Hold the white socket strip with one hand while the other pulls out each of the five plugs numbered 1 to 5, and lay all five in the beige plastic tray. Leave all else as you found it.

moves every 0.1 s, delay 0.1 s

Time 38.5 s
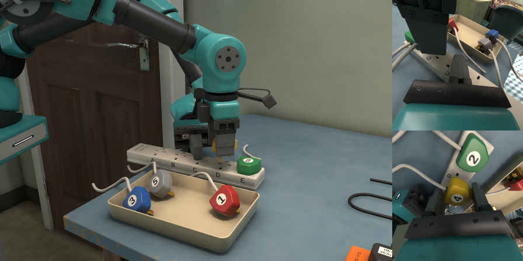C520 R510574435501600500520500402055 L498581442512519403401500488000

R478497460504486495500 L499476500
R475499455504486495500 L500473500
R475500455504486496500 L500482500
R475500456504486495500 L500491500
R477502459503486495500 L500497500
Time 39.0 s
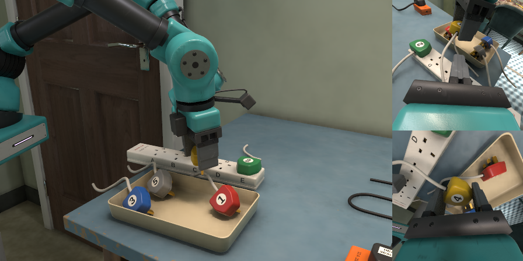C520 R498572413508599509543505410055 L497572442511522403401500488000

R483510470503488496500
R490519483503491497500 L500500500
R496524492502493498500
R499524498501495499500
R500520500500497499500
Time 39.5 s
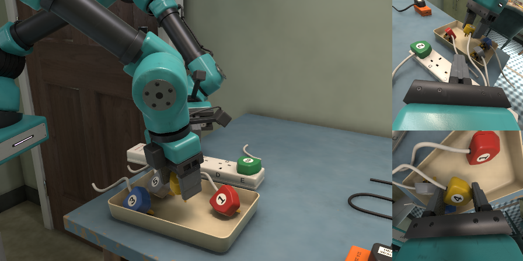C520 R490579400513598517561505421055 L497571442511522403401500488000

R500512500500499499510
R500506500500500500508
hold
hold
hold
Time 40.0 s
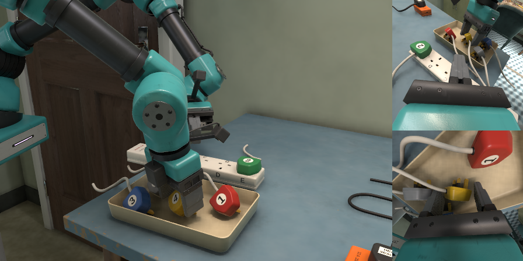C520 R490585400513598517563505423063 L497572442511522403401500488000

hold
R500492500 L501500499
R500482501500502501504 L503501499
R503471503499504501500 L504502498
R508466506498506502500 L505502497
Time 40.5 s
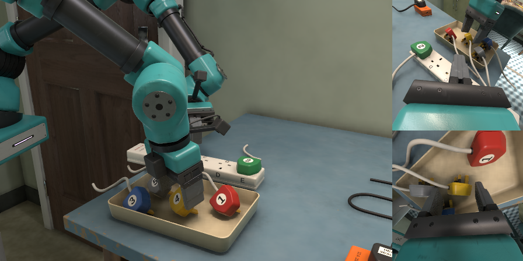C520 R490580400513598517562506421067 L498572441511522403401500488000

R518477516497510504500 L507502496
R528494527497513505500 L508503495
R533502531496513505500 L509503495
R534503531496514504500 L509503494
R534504532496514504500 L509503495
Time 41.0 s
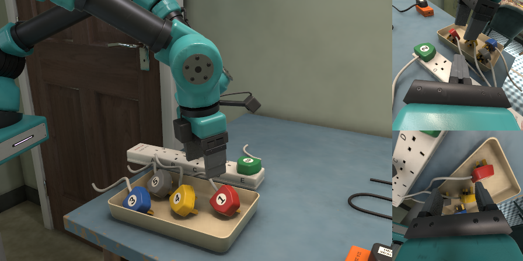C520 R503572412508599509544504410067 L502573439511522403401500488000

R533504531497513504500 L508503496
R531504530497512504500 L507502497
R528503526497511504500 L505502497
R522503520497509503500 L504501498
R516503515498506502500 L503501498
